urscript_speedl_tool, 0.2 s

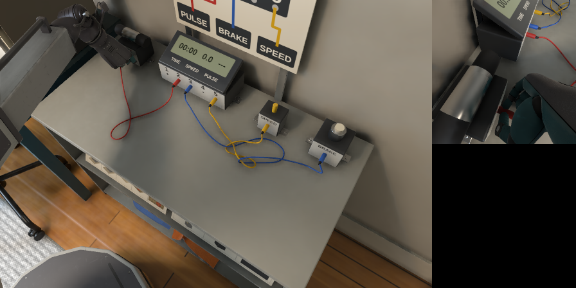R -337 794 822, -6 83 55, 75 40 -53, 0, tips 16 37 105, 20 56 104, 7 32 70, -8 29 64, -16 31 56. Base. Camera 827, -3 86 50, 100 3 0

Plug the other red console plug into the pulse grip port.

speedl(in_tool([-0.007, 0.001, 0.000, 0.00, 0.00, 0.00]), a=5)
rq_move(255)
set_thumb([-0.015, -0.078, 0.048])
set_index([-0.015, 0.070, 0.048])
set_middle([0.000, 0.000, 0.000])
set_ring([0.001, 0.002, 0.007])
set_little([0.001, 0.003, -0.008])
set_base([-0.001, -0.001, 0.00])
